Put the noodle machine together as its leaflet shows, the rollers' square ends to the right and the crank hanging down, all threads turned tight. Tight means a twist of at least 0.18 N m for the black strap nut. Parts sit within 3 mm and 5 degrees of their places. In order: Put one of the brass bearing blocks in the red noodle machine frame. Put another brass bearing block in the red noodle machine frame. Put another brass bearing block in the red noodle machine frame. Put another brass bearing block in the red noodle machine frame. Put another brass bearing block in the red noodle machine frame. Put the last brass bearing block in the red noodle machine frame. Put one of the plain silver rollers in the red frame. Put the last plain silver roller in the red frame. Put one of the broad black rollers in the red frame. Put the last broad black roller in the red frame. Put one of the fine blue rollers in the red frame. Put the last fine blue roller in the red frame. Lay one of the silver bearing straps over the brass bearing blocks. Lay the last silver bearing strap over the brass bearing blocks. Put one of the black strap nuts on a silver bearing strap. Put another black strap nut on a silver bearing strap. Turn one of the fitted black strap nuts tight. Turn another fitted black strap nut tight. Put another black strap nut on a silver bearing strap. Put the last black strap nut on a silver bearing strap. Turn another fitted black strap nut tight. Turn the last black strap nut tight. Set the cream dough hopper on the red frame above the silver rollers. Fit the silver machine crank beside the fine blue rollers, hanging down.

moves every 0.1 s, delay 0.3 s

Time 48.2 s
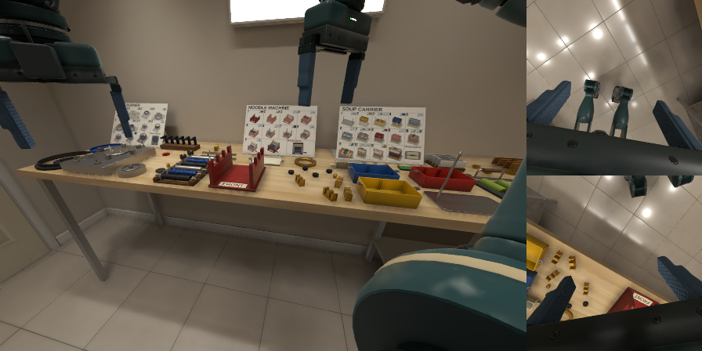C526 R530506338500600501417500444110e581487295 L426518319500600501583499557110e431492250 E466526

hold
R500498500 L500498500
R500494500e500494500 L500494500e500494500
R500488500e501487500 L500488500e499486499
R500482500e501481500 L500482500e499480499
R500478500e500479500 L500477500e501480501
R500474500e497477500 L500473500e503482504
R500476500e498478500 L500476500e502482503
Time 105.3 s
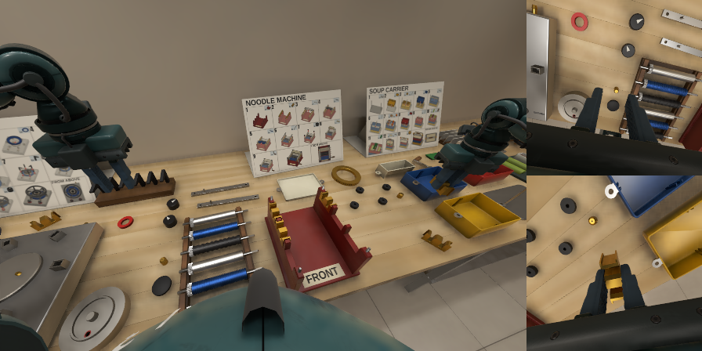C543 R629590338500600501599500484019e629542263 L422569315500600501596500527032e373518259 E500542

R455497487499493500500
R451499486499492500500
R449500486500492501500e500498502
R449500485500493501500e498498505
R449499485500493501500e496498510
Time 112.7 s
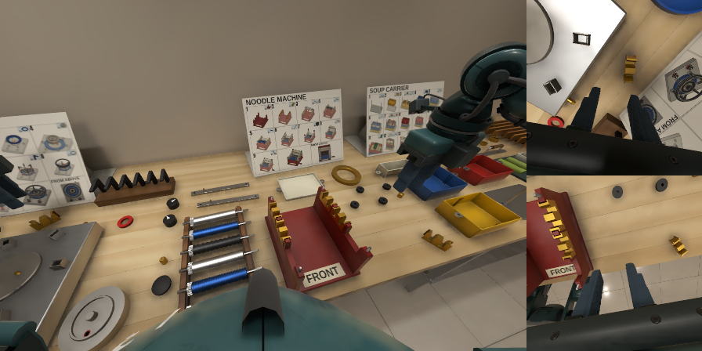C543 R577568315500600500597500525032e628538265 L335592324501600499433501575038e370532259 E500542

L499507501
L500502501501500500500
hold
L500500500
L500501500
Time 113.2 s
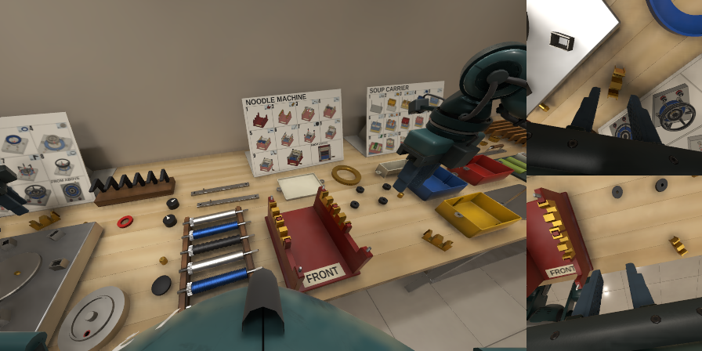C543 R577569315500600500597500525032e628538265 L329601325500600499424500565038e372535265 E500542

L500509501500501500500
L500518503500502500500
L500527504500502500500
L501532503
L500531501500501500500
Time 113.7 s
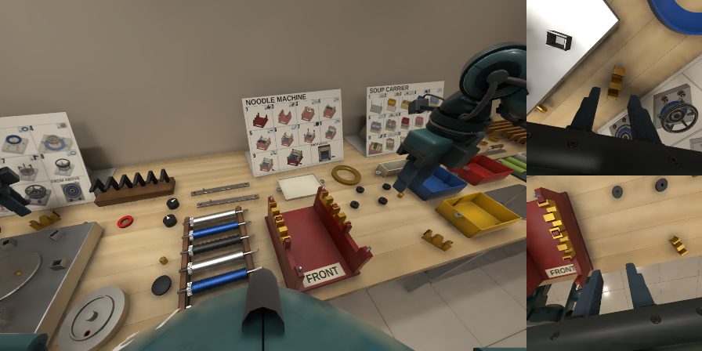C543 R577569316500600500597500525032e628538265 L329603326500600500425500566038e372536265 E500542

L500525500
L500518500
L500511500
L500505500
hold
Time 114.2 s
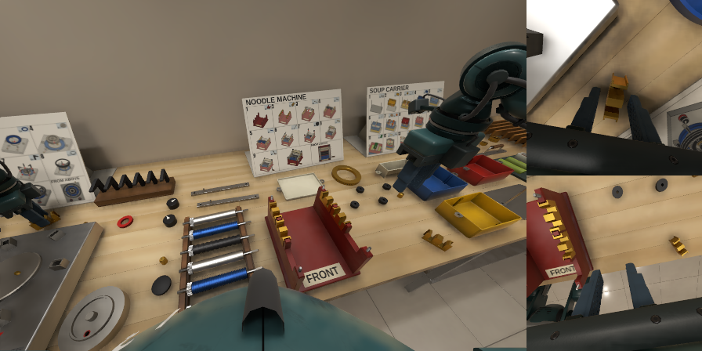C543 R577569315500600500597500525032e628538265 L329618327500600500426500567038e375543270 E500542

hold
hold
L500500500500500500462
hold
hold
hold
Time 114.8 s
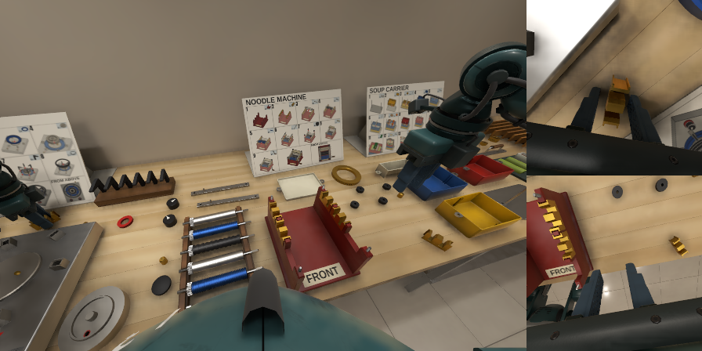C543 R577569315500600500597500525032e628538265 L329620327500600500426500567038e375545271 E500542

hold
hold
L500495500
L500485500
L499471500
L499458500
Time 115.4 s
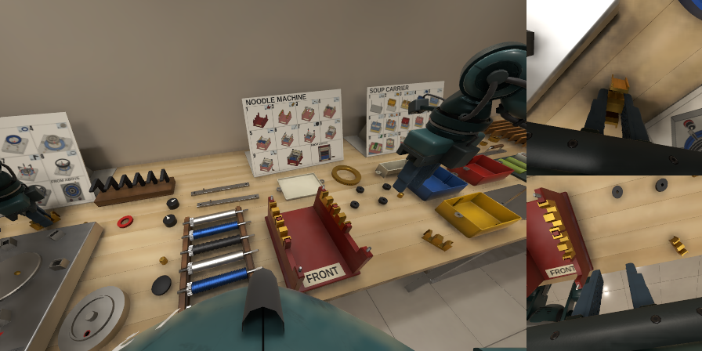C543 R577569315500600500597500525032e628538265 L329620327500600500426500567019e375545271 E500542

L502454500500502500500
L506456499500505500500
L514462498500511500500
L523469496500520499500
L533475494500529499500
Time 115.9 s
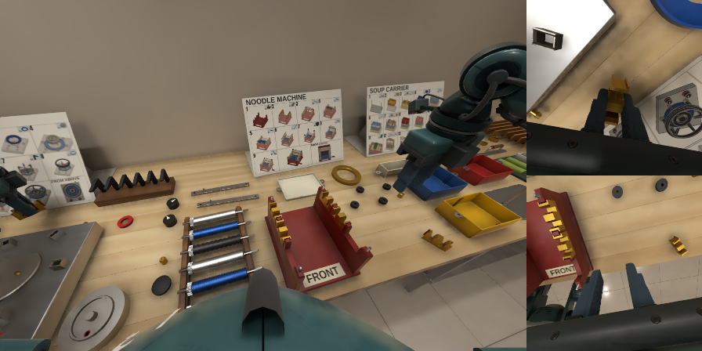C543 R577569315500600500597500525032e628538265 L330604327500600500427500568019e373537266 E500542

L541480493499536500500
L546483493499540500500
L549483493500542499500
L549483492500543499500
L549483492499543499500
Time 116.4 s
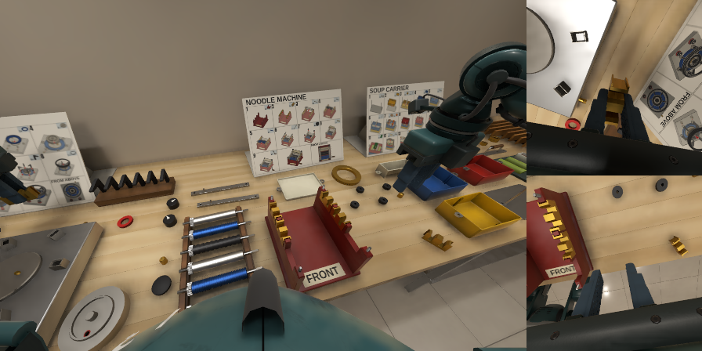C543 R577569315500600500597500525032e628538265 L344588324500600500462500592019e368533254 E500542

L549483492499542499500
L549483492499542499500
L548483492499542499500
L548483493499542499500e502491505
L545485493499539499500e502490506
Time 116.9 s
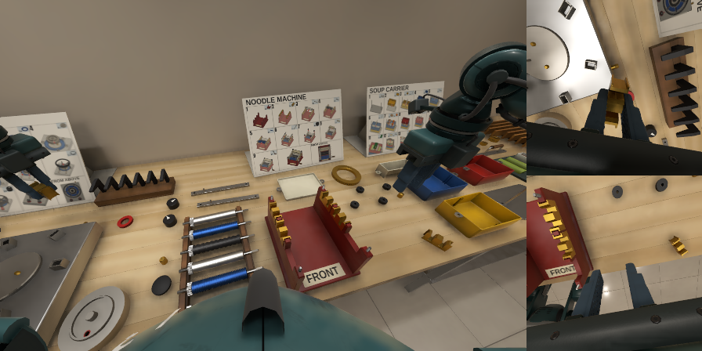C543 R577569315500600500597500525032e628538265 L373578320499600501546500589019e366535246 E500542

L539487494499534499500e502492507
L530490495499526499500e502494507
L520493497499517499500e502494506
L511496499500510500500
hold
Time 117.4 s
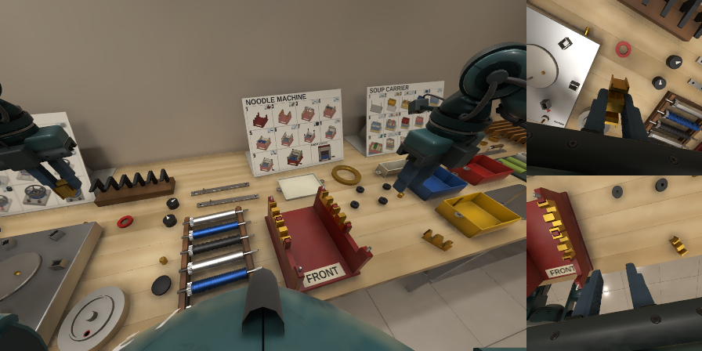C543 R577569315500600500597500525032e628538265 L396570316500600500593500537019e367531249 E500542

L501500500
hold
hold
B498498500
L500499500 B492493500
B483486499
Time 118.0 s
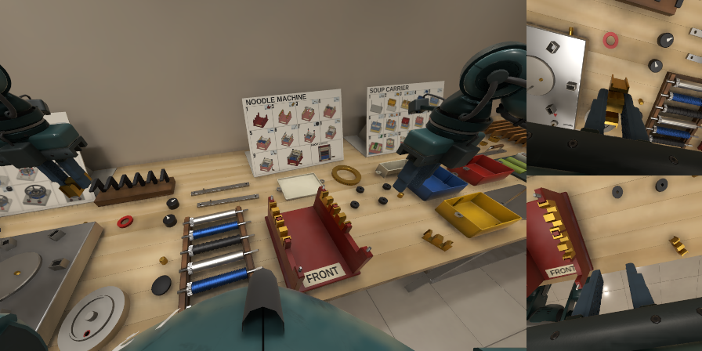C543 R577568315500600500597500525032e628538265 L400568315500600500597500526019e368530250 E500542

B474479498
B467474498
B462470499
B459467499
B459467498
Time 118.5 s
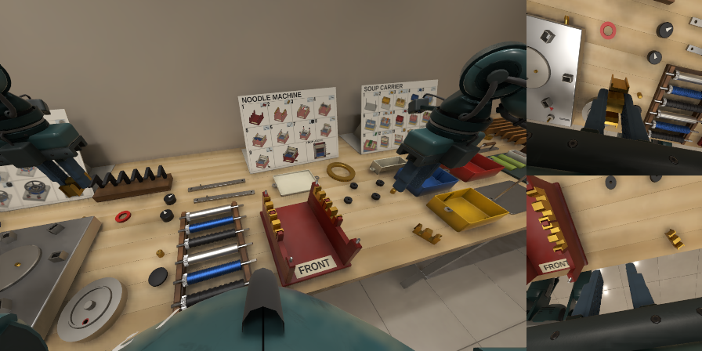C543 R577569315500600500597500525032e628538265 L400569315500600500597500526019e368530250 E500542

B460469498
B464472498
B470476498
B477481499
B486488500
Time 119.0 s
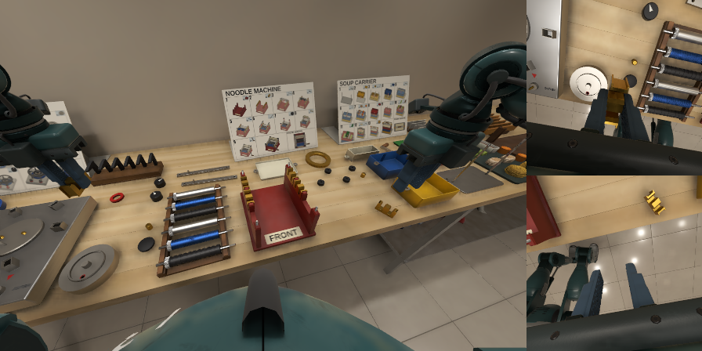C543 R577569316500600500597500525032e629538263 L400568315500600500597500526019e369530248 E500542

R499500501 B494495500
hold
hold
hold
hold
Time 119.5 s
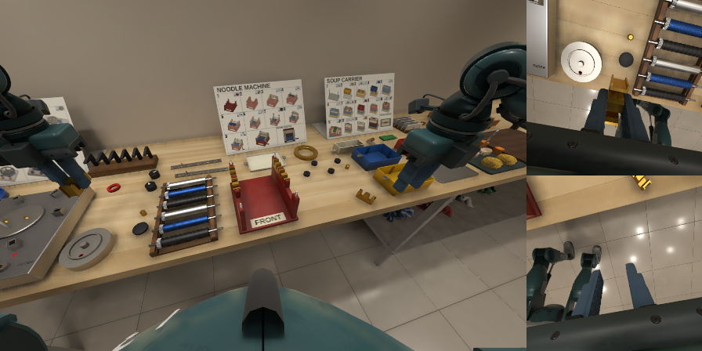C542 R577569316500600500597500525032e627538266 L400568315500600500597500526019e367530250 E500542

hold
hold
L510502502
L523505504
L536508506
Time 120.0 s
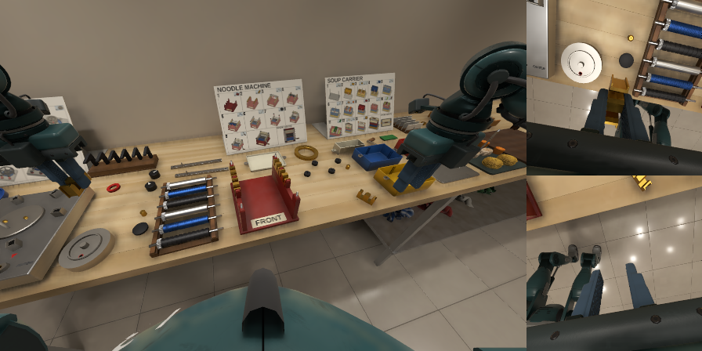C543 R577568315500600500597500525032e628538265 L400568315500600500597500526019e368530250 E500542

L546510508
L551511509
L552512509e518484534
L553512509e522484536
L552511509e525486536
